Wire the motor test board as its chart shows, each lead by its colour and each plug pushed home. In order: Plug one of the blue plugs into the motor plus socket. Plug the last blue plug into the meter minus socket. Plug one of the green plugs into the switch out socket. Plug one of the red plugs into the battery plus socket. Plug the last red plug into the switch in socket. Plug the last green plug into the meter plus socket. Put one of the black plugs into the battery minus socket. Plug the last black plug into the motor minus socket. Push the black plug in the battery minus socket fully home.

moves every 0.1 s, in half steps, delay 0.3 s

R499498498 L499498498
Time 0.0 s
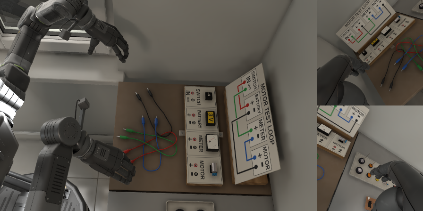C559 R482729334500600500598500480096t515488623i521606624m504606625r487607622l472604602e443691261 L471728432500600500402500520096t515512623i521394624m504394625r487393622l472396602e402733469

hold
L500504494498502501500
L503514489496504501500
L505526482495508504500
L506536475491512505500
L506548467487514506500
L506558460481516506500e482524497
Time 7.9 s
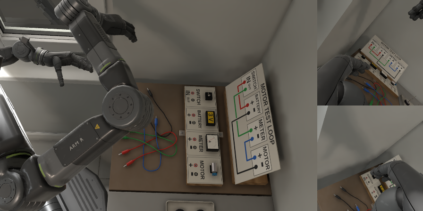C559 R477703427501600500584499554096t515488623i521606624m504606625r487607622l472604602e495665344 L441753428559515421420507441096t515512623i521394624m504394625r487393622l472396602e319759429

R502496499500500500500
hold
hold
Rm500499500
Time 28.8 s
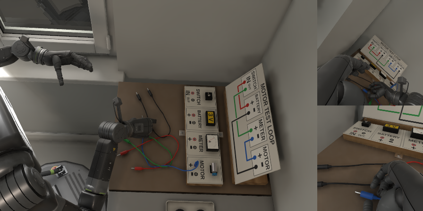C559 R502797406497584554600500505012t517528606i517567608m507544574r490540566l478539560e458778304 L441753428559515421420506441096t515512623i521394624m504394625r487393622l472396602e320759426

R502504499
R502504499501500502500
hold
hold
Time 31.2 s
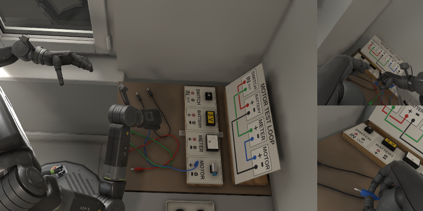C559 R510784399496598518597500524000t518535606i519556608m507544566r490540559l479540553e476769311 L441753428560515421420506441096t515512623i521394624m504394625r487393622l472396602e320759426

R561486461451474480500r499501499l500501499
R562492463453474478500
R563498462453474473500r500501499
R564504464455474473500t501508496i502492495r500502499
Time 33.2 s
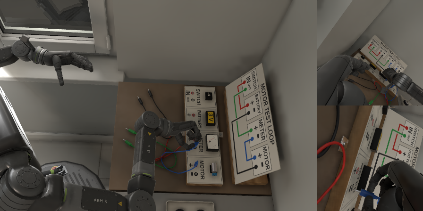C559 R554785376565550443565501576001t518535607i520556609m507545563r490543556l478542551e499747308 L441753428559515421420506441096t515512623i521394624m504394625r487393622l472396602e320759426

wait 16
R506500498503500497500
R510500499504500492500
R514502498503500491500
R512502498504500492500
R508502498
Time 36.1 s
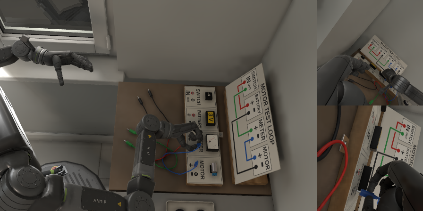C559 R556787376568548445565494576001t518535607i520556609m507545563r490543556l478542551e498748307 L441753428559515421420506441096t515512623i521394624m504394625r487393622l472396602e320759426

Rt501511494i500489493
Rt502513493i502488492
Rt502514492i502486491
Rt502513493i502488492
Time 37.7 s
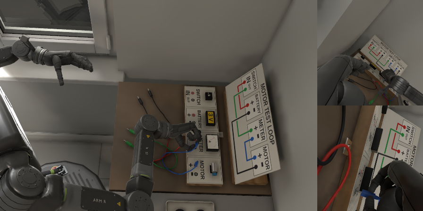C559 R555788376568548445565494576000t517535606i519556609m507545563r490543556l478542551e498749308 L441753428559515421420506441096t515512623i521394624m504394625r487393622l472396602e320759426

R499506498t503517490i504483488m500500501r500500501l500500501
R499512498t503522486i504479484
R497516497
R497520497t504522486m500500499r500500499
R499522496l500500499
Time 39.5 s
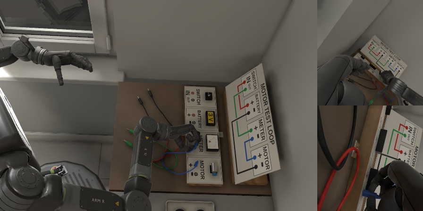C559 R555791376568548445565493576000t514536606i518557609m507545563r490543556l478542551e497751308 L441753428559515421420506441096t515512623i521394624m504394625r487393622l472396602e320759427

R496488501t500497500i500503500
R484478509t501492500i499510498m500499504r500500503l501499503
R468466517504500505500t502494500i499508498m500499506r500499503e506492506
R446456520518500523500t502497500i499504499m500500506r500498507l501498506e508490491
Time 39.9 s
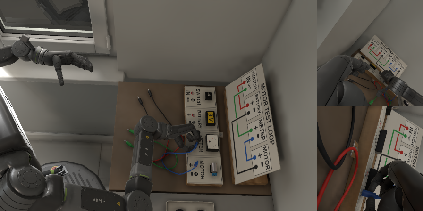C559 R554790377568548445565494576003t514534606i518559610m507545563r490543556l478542551e497750308 L441753428559515421420506441096t515512623i521394624m504394625r487393622l472396602e320759426

R429452515535498541500m500500506r500499504l500499504e505492471
R416458507545496553500t501500501i500499500m500500505r500500504l500500503e500500454
R406466497548496556500m500500504r500500502l500500502e491506448
R401478488546498557500r500500502l501499502e484510440
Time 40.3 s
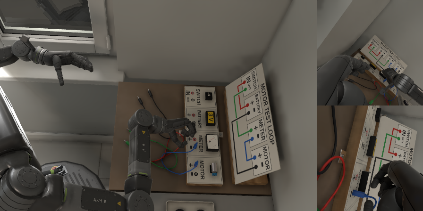C559 R546783380563559449565495575013t516528606i517567608m507544569r490541561l479540556e498749308 L441753428559515421420506441096t515512623i521394624m504394625r487393622l472396602e320759426

R400486482546498557500r500500502l500500501
R401498480547496558500l500500501
R404506477547496558500r500499501
R410516475545496559500
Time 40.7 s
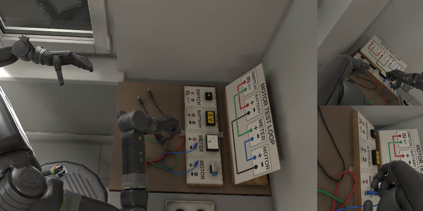C559 R526778380535590475565496576013t517527607i517566608m507544574r490541564l479539559e497750298 L441753428559515421420506441096t515512623i521394624m504394625r487393622l472396602e320759426

R414524476545496559500
R426532480545498559500
R438538485544498557500
R459536490536498547500
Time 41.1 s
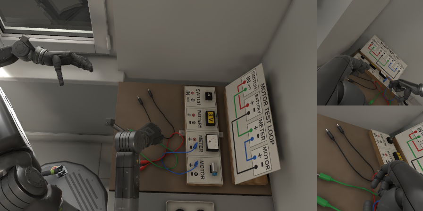C559 R505780376496600505564498577013t517527607i517566608m507544574r490540566l478539559e489752281 L441753428559515421420506441096t515512623i521394624m504394625r487393622l472396602e320759426

R477528495528498535500
R491516499515500520500
hold
hold
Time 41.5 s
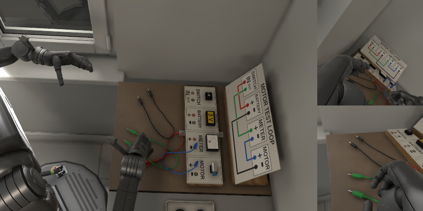C559 R492787374462588530563500578013t517527607i517566608m507544574r490540566l478539559e480752265 L441753428559515421420506441096t515512623i521394624m504394625r487393622l472396602e320759426

R502500499500500500500
hold
hold
R501512516500502500500
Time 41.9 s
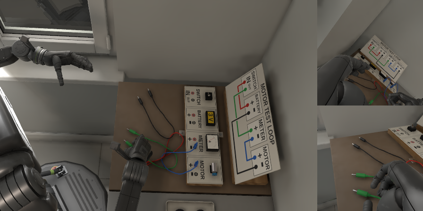C559 R491788374457584534563500578013t517527607i517566608m507544574r490540566l478539559e478751262 L441753428559515421420506441096t515512623i521394624m504394625r487393622l472396602e320759426

R500524532500504500500
R499542536500504500500
R501550529500504500500
R500548519
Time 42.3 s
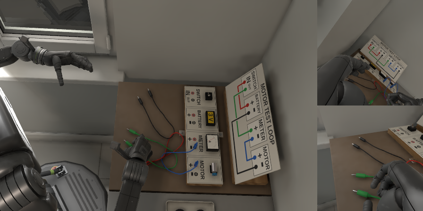C559 R491789376457584535563500577013t517527607i517566608m507544574r490540566l478539559e478752263 L441753428559515421420506441096t515512623i521394624m504394625r487393622l472396602e320759426

R501536510
R501526504
R503518501
hold
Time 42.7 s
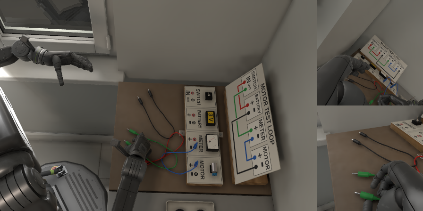C559 R491798381458584535565500576013t517527607i517566608m507544574r490540566l478539559e476758269 L441753428559515421420506441096t515512623i521394624m504394625r487393622l472396602e320759426

hold
R500504500t500501500
Rr500500501
hold
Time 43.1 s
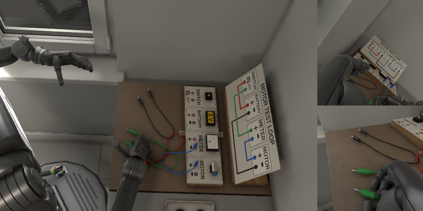C559 R491801381458584536565500576013t517527606i517566608m507544574r490540566l478539559e475760270 L441753428559515421420506441096t515512623i521394624m504394625r487393622l472396602e320759426

hold
Rr499501500
hold
Rt500505500i501495500
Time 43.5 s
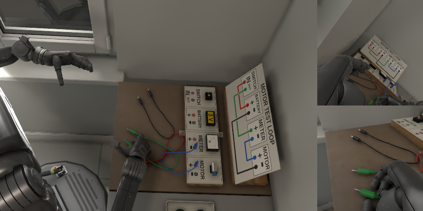C559 R491801381458584536565500576012t518528606i517566608m507544574r490540566l478539559e475760270 L441753428559515421420506441096t515512623i521394624m504394625r487393622l472396602e320759426

R500502500
R499502503i500495500r501500500
Ri500495500
Ri500495500
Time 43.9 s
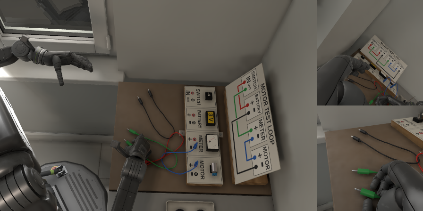C559 R491801381458584536565500576008t518530606i518564608m507544574r489540566l478539559e475760270 L441753428559515421420506441096t515512623i521394624m504394625r487393622l472396602e320759426

R500502500t500502500i501495500
Rt500503500i500499500
R501504497t500502499i501497499
R503500501t501509495i502491495m500500497r500500497l501500498
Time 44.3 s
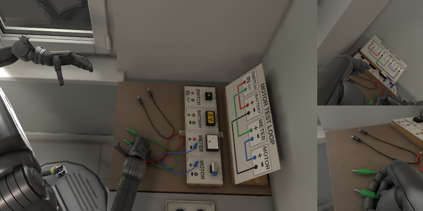C559 R491801382459584536565500576003t518533606i518558608m507544574r490540566l478539559e475760270 L441753428559515421420506441096t515512623i521394624m504394625r487393622l472396602e320759426

R503496510t501514492i503486491
R503486522t501515492i502485491m500500497r500500497l501500497
R506474536t501511495i502489494m500500497r500500497
R512460555496500495500t500506497i501493497m500500497l501500498
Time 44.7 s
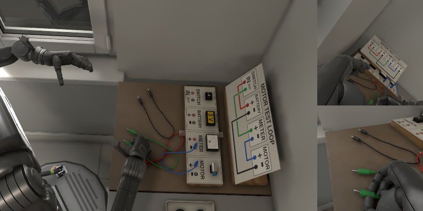C559 R491801382458584535565500576000t518535606i519556608m507544572r490540564l479539558e475760270 L441753428559515421420506441096t515512623i521394624m504394625r487393622l472396602e320759426

R519448578487496485500m500500497r500500497l500500498
R528442592477494474500t500508496i500492496m500500497l500500498
R538442597472490465500t501508496m500500497r499500497l500500498
R548446594468490460500m500500497l500501498
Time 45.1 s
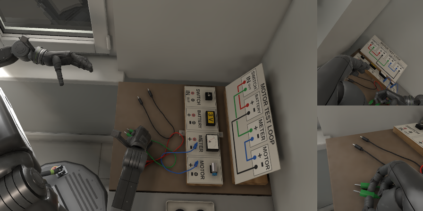C559 R492795390460585534565500576000t518535606i519556608m507544568r491540561l479539555e477762277 L441753428559515421420506441096t515512623i521394624m504394625r487393622l472396602e320759426

R556452589467488456500t501509495i502491494m500500497r500501498l500501498
R565458584466488454500t501511494i502490493m500501498
R574464579468488454500t501512493i502488493r500501499l500501499
R580472571469488451500t502514492i503487492r499501499e530434604
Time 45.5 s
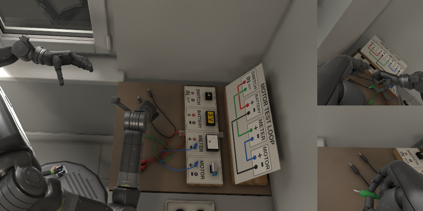C559 R501785408481597514560500580000t517535606i519556608m507544564r490540558l479540553e488760303 L441753428559515421420506441096t515512623i521394624m504394625r487393622l472396602e320759426

R584480563469488451500t502515492i503486491l500501499e520436592
R586490552471488451500t502515491r500501499e509444579
R588496543473488450500i503486491r500502499e499454568
R586506533474488447500e493464557
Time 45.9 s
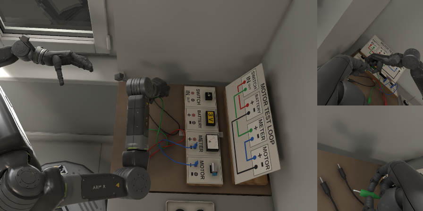C559 R517779424514599491552501585000t518535606i519556608m507545563r490542557l478541551e495748327 L441753428559515421420506441096t515512623i521394624m504394625r487393622l472396602e320759426

R583512523474486447500
R580520512474486447500
R577526502476486447500
R565530493480488452500
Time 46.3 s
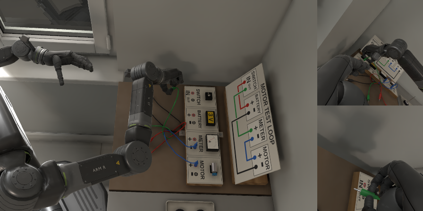C559 R535778432548584475546500589000t518535606i519556608m507545563r490543556l478542551e495738342 L441753428559515421420506441096t515512623i521394624m504394625r487393622l472396602e320759426

R552530485485490461500
R536528482489492474500
R528522482t501513493i503487491
R518516486499498496500t500508496i501491495m500500499
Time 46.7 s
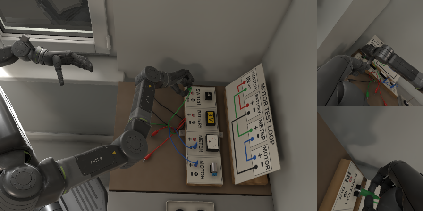C559 R551781433575558469538500592000t518535606i519556608m507545563r490543556l478542551e492736349 L441753428559515421420506441096t515512623i521394624m504394625r487393622l472396602e320759426

Rt500506497i502493496
hold
hold
hold
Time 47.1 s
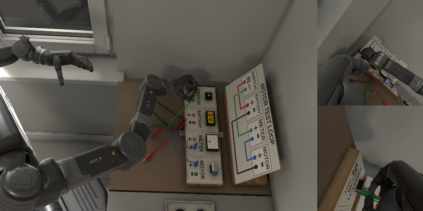C559 R556785430581550469536500593000t518535606i519556608m507545562r490543556l478542551e492738349 L441753428559515421420506441096t515512623i521394624m504394625r487393622l472396602e320759426

hold
hold
hold
hold
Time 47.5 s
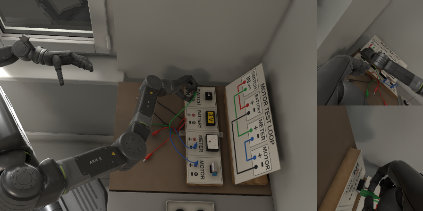C559 R556785430581550469536500593001t518535606i520556608m507545562r490543556l478542551e492738348 L441753428559515421420506441096t515512623i521394624m504394625r487393622l472396602e320759426

R499498496
hold
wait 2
R504502501504500499500
R507504502508500498500
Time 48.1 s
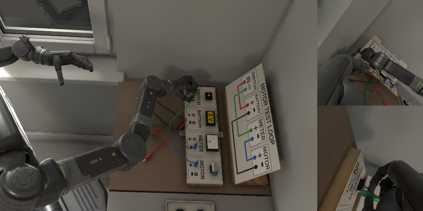C559 R556785429581550469536500593001t518535606i520556608m507545562r490543556l478542551e492738348 L441753428559515421420506441096t515512623i521394624m504394625r487393622l472396602e320759426

R506506500508500498500
hold
R501504497
R501504497
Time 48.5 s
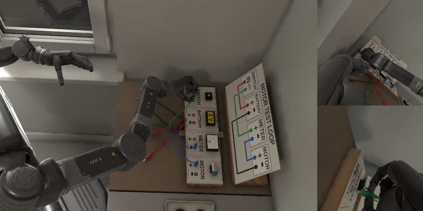C559 R557786430581550470536497593001t518535606i520556608m507545562r490543556l478542551e492739348 L441753428559515421420506441096t515512623i521394624m504394625r487393622l472396602e320759426

R499506498
R500504500
hold
R501502497
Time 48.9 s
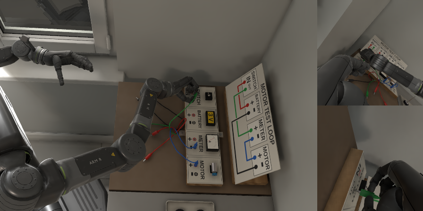C559 R557787430581550471536496593001t518535606i520556608m507545562r490543556l478542551e491739348 L441753428559515421420506441096t515512623i521394624m504394625r487393622l472396602e320759426

Rt501507497i500492495m500500501
Rt501509496i500491494
Rt502511495i502490494
Rt502512494i503488493
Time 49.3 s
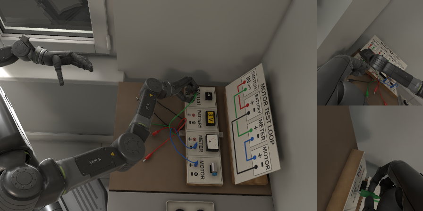C559 R557787430581550471536496593001t517535606i520556608m507545562r490543556l478542551e491739348 L441753428559515421420506441096t515512623i521394624m504394625r487393622l472396602e320759426

R499500498
R496502499t501511494i500489492
R496502499t502510495i502490494
R496504499t502508496i502492495
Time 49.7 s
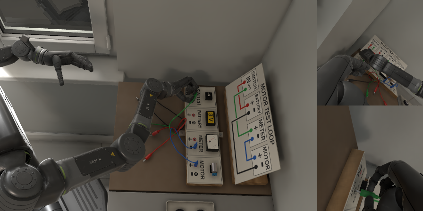C559 R557787430581550471536496593001t517535606i519555608m507545563r490543556l478542551e491739348 L441753428559515421420506441096t515512623i521394624m504394625r487393622l472396602e320759426

R497504499
R499504498
Rt501507497
hold
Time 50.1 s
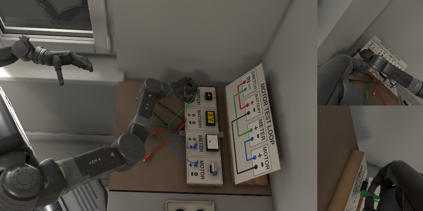C559 R556787430582550471536496593001t517535606i519556608m507545563r490543556l478542551e491740348 L441753428559515421420506441096t515512623i521394624m504394625r487393622l472396602e320759426

hold
R501508496t502512494i502488492m500500501r500499501l500500501
R500512494t503519488i503482486
R500516494t504521487i505480485
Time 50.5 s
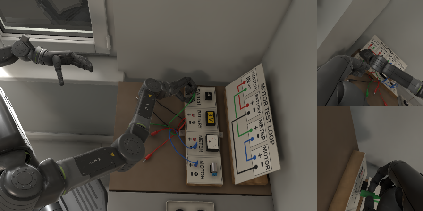C559 R556788430582550471536496593001t517535606i520556608m507545563r490543556l478542551e491740348 L441753428559515421420506441096t515512623i521394624m504394625r487393622l472396602e320759426

R501520496t504522487m500500499r500501500
R501522496r500501499l501500499
R500526494
R500530494i505479484
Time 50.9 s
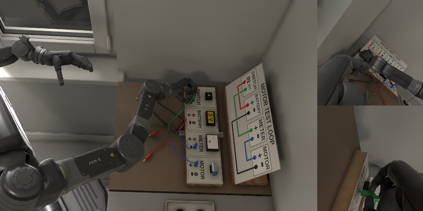C559 R556789430582550471536495593000t517535606i519556608m507545564r490542557l478542552e490740348 L441753428559515421420506441096t515512623i521394624m504394625r487393622l472396602e320759426

R500532494
hold
hold
hold
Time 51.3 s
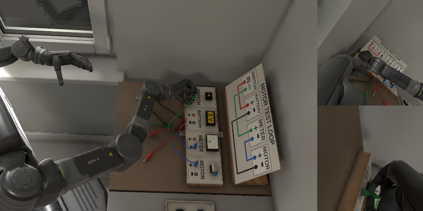C559 R556791430582550471536495593000t516536606i518556609m507545563r490543556l478542551e489741349 L441753428559515421420506441096t515512623i521394624m504394625r487393622l472396602e320759426

R501512497t503511494i503488493
R502500499t501500500i500499500
R502498499t500499500i500501500
R502496499t500498500i500502500
R499494498t500498501i500502500
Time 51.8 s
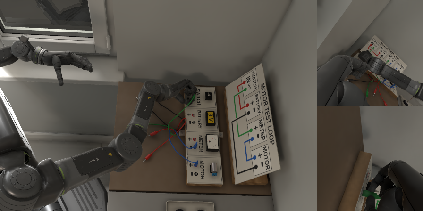C559 R556791430582550471536495593000t515536606i518556609m507545563r490543556l478542551e489741349 L441753428559515421420506441096t515512623i521394624m504394625r487393622l472396602e320759426

R496488499t500497501i499503500
R485478501t501492501i499509499m500499504r500498504l500499503
R473466501501498502500t501494501i499507499m500499506r500499503e520490483
R456456489506492517500t502498499m500500506r500498507l501498506
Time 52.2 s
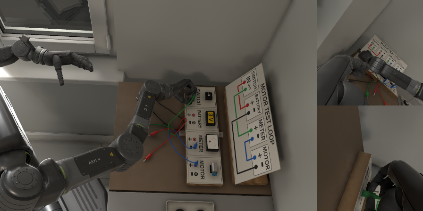C559 R555790430581550471536496593003t515534606i518558609m507545563r490543556l478542551e489741349 L441753428559515421420506441096t515512623i521394624m504394625r487393622l472396602e320759426

R446450476511484532500t501501499m499500506l500499503
R442450452512478544500m499500505r500500504l500500503
R442456431512474551500r500500502l500500502
R441466410510472556500m500500502r500500502e545478367
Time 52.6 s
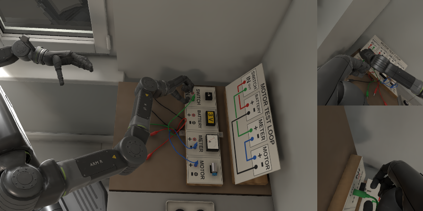C559 R550785430580554474534496594013t516527607i517566608m507544568r490541560l478540555e494740344 L441753428559515421420506441096t515512623i521394624m504394625r487393622l472396602e320759427

R444478399508472556500l500500502e534472365
R451490394504472556500
R455504395502472556500l501500501
R461518401500472559500
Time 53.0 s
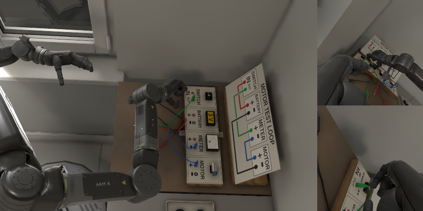C559 R538777418561579491518497598012t517528606i517567608m506544573r490541565l478540558e504737320 L441753428559515421420506441096t515512623i521394624m504394625r487393622l472396602e320759427

R468530414498474559500
R478532438498476551500
R486530463497480541500
R492524482498488526500
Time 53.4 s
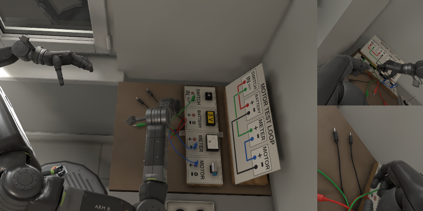C559 R527778398529596501499500600012t517528606i517567608m506544574r490541566l479540559e507732296 L441753428559515421420506441096t515512623i521394624m504394625r487393622l472396602e320759426

R496510495498496513500
hold
R500498500
R502500499500500500500
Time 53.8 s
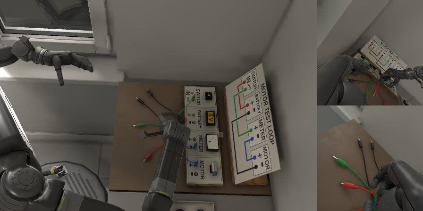C559 R522784388500600500486500599012t517528606i517567608m506544574r490541566l479540559e506732291 L441753428559515421420506441096t515512623i521394624m504394625r487393622l472396602e320759426

hold
hold
hold
hold
hold
